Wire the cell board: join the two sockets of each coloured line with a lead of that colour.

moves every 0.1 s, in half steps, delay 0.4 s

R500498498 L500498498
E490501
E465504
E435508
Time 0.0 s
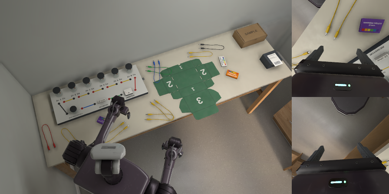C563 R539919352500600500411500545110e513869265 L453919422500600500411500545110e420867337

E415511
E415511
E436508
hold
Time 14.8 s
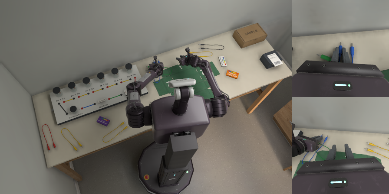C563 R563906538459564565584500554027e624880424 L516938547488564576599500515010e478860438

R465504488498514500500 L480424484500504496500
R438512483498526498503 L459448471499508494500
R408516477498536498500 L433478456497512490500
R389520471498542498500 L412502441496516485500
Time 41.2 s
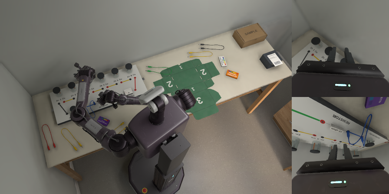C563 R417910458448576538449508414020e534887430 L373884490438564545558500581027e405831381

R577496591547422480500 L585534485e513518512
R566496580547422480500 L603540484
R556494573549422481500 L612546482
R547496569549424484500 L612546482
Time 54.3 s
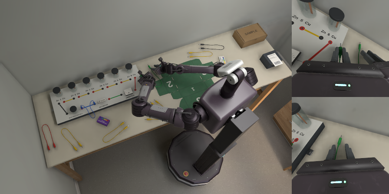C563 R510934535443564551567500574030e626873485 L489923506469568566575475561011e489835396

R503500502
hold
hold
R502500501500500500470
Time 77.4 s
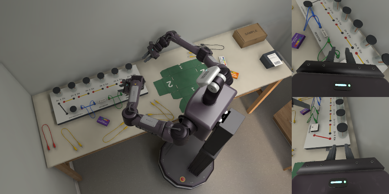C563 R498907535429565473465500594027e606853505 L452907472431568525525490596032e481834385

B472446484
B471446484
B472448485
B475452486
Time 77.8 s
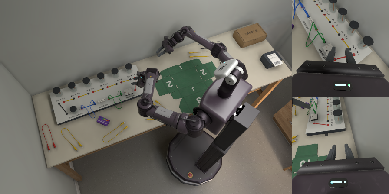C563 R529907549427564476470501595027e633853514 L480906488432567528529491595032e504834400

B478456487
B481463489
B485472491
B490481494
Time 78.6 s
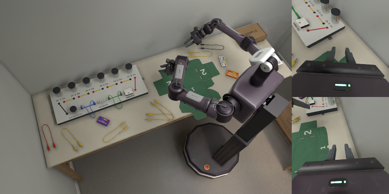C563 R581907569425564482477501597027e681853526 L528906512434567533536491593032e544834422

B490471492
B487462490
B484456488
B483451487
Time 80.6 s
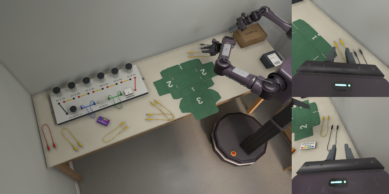C563 R674907605424564492490501600027e768853549 L613906556439568541549491587032e618834464

hold
hold
hold
hold
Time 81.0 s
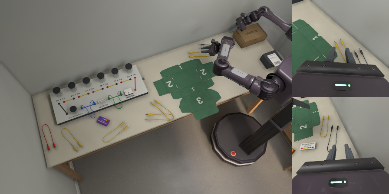C563 R673907605424564492490501600027e768853549 L613906556439568541549491587032e618834464

L500502497495492506500
L500510497491484513500
L501528498492484511500
L500546497494490508500
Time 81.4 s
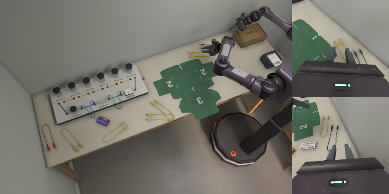C563 R673907605424564492490501600027e768853549 L613906556439568541549491587032e618834464

L495560494
L492564494
L494556495
L497542498
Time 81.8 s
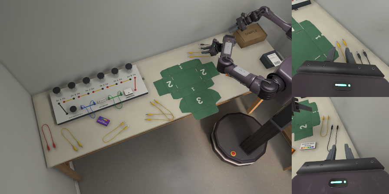C563 R674907605424564492490501600027e768853549 L613911556431565531540499592032e625837471

L500524497
L501508496
L501502496
hold
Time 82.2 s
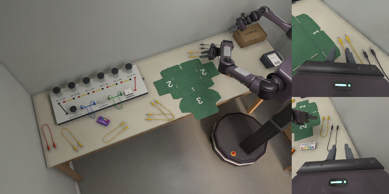C563 R673907605424564492490500600027e768853549 L611926556430564530540500592032e630844472

hold
hold
L494500498
L488504499
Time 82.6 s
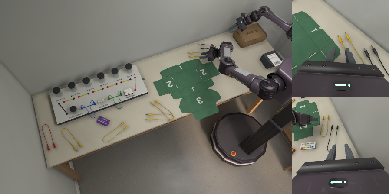C563 R674907605424564492490501600027e768853549 L612927556430564530540500592032e630844472

L476512505
L462522512
L452528515
L450532518
L453528518
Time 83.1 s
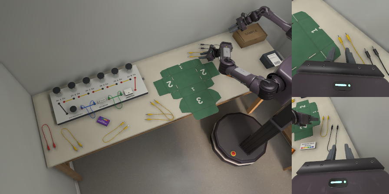C563 R674907605424564492490501600027e768853549 L610928557430564530540500592032e631845473

L463522513
L478512506
L491504499
L496500495
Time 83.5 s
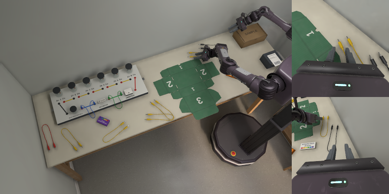C563 R673907605424564492490501600027e768853549 L599935561430564530539500592032e636848475

hold
hold
L499498494500498500468
hold
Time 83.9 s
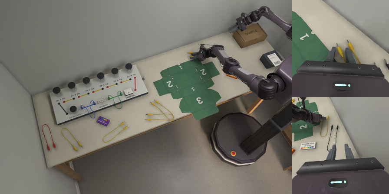C563 R674907605424564492490501600027e768853549 L594938563430564530540500592032e640850476

hold
hold
hold
hold
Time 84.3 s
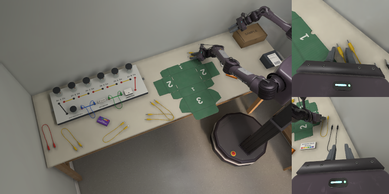C563 R674907605424564492490501600027e768853549 L594938563430564530539500592032e640851476

hold
hold
R492498487501508498500 L502486494
R482498474501518496500 L502470494
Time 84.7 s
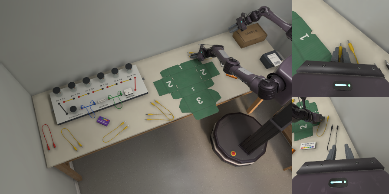C563 R673907605424564492490501600027e768853549 L594938563429564530539500592011e641851476

R461498455499532494500e519550470 L499444494
R445496440499546494500e514560461 L499426494
R431496428501554496500e500558458 L488418482502504497500
R419496417504560498500e477558456 L473414463505508494500
R416496415504562501500 L458420442507512490500
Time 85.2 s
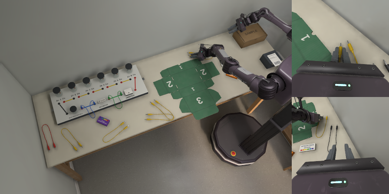C563 R671907603425566497497501600027e771857547 L594936563430564530539500592011e638849476

R419496417504562505500 L453428424509516484500
R439498431504552505500 L469440426510520483500
R462498453504536505500 L501460447511522481500
R484498478503520502500 L542482476513522482500e470478436
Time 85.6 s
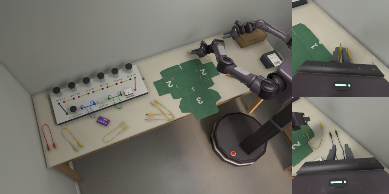C563 R654907586433568531541500591027e770873535 L591916558433565535543496590011e617833464

R498500496502508501500 L579502503512522484500e487496471
L604520526510520483500e499512504
L620536542510520483500e512524531
L605536539509516487500
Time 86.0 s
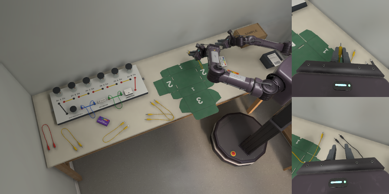C563 R642906572445565553570500572027e761876532 L587905545448570550555482582011e603823442

L562520523506508492500
L527506507502504497500
L508500499
L502500497
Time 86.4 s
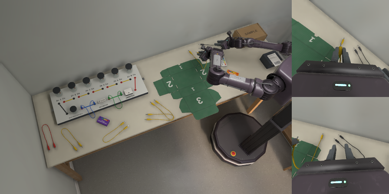C563 R642906573446564554571500570027e761876532 L610911551466571562564469570011e605827446

hold
hold
hold
hold
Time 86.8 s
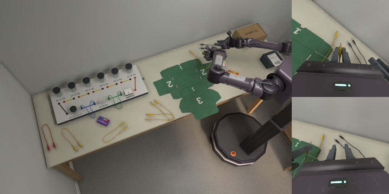C563 R642906573446564554571500570027e761876532 L616913553469570564565466568011e605828447

R504498501 L503498500
R505498504
L503498500
hold
hold
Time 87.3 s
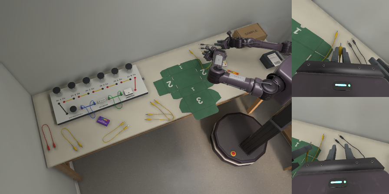C563 R642906573446564554571500570027e761876532 L616913553469570564565466568011e605828447

hold
B502507500
B505519500
B509533501
B512544502
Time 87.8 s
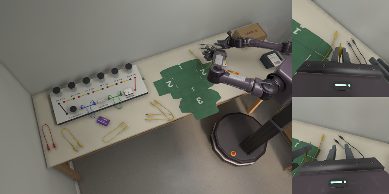C563 R642906574446564554571500570027e762876532 L616913554469570564565466568011e605828447

B513550502
B513550502
B512545501
B510536501
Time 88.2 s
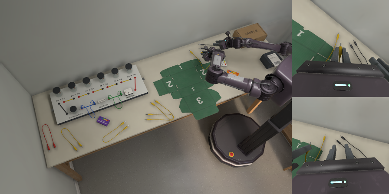C563 R633906570446564554571500571027e748876527 L607912550469570564565467569011e593828442

B506524501
B503510500
hold
hold
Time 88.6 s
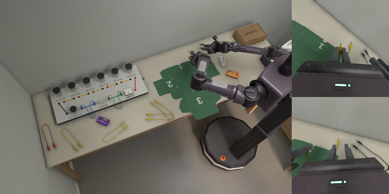C563 R610906561446564554571499571027e729876520 L583913541469570564564466569011e573828434

hold
L495500496
hold
hold
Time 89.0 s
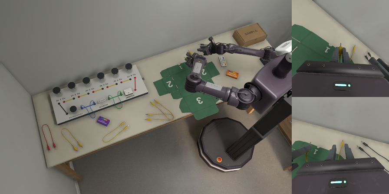C563 R607906560446564554571500571027e727876519 L580913540469570564564466569011e571828433

hold
hold
hold
hold
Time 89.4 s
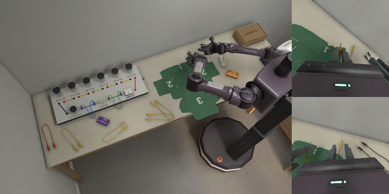C563 R606906560446564554570500571027e726876519 L580913540469570564564466569011e571828433

R500504497500512500500 L465498474
R500512497500524500503 L425498450
R498526493500526500503 L398496440
R496544492500522500503 L399494448
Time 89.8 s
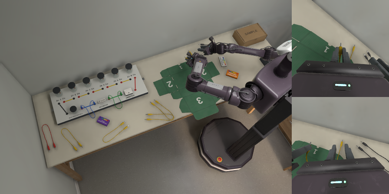C563 R607906560446564554570500571027e726876519 L580913540469570564564466569011e571828433

R496558495502512501503 L454492491
R500564497 L520492540e513500547
R503558500 L563494566e525504578
R503546500 L576496566
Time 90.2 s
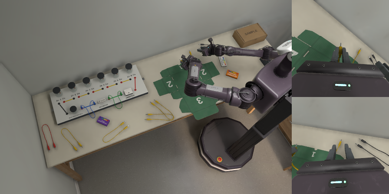C563 R606911559455565562581500559030e721875520 L563912530469570564564466569011e565826418

R501524496 L550498537
R500508493500500500500 L517498507
hold
hold
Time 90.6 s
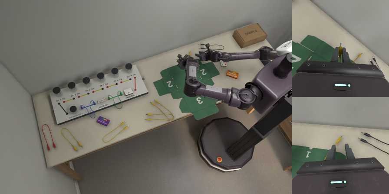C563 R605925559457564564583500556030e718875519 L568911539469570564564466569011e569827430

hold
hold
hold
hold
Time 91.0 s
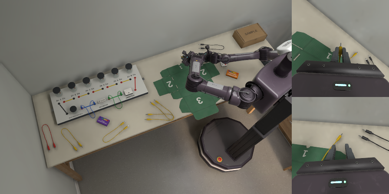C563 R605927558457564564583500556030e718875519 L572911541469570564564466569011e570827432

hold
R494502498500510500500
R485508504500522500500
R471518516500534500500 L501498498
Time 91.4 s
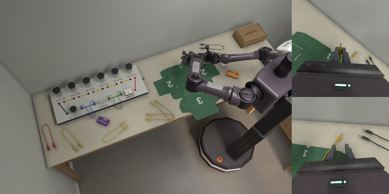C563 R605927558457564563583500556030e718875519 L571912542469570564564466569011e570827432

R464528528500542500500
R470532538500530500500
R480530545500512500500
R491526543
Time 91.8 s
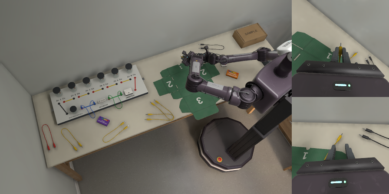C563 R603929560465564568589500546030e707875516 L572911541469570564564466569011e570827432

R496520532
R499510519
R501502506500500500470
hold
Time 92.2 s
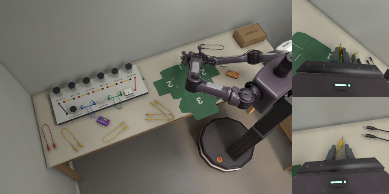C563 R595936568478564573596500529030e691871509 L571912541469570564564466569011e570827432

hold
hold
hold
hold
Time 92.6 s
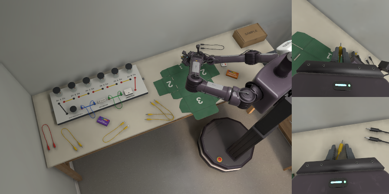C563 R595938572478564573596500529030e688870508 L572911541469570564564466569011e570827432

hold
hold
hold
Re492488507
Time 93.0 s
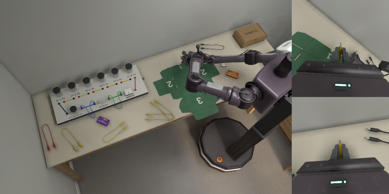C563 R595938572478564573596500529011e688870508 L571911541469570564564466569011e570827432

Re493478517
Re490476517
Re486476512
Re483474510
R504494498 L500494497
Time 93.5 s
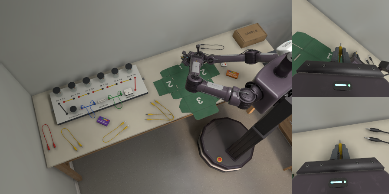C563 R595938572478564573596500529011e689868511 L572911541469570564564466569011e570827432

R504484498e496486509 L493486492
R503458500 L480466483
R504426501 L464442468
R508416496497506508500 L460434466502494494500
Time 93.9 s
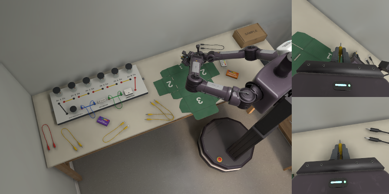C563 R595938572478565573596500529011e687863514 L571911541469570564564466569011e570827432

R513424489489516525500 L473446480507482480500
R523442485481530543500 L494466505513466465500
R536458482471546560500 L516486529519450450500
R542468476462556572500 L531496545524440441500e513532539
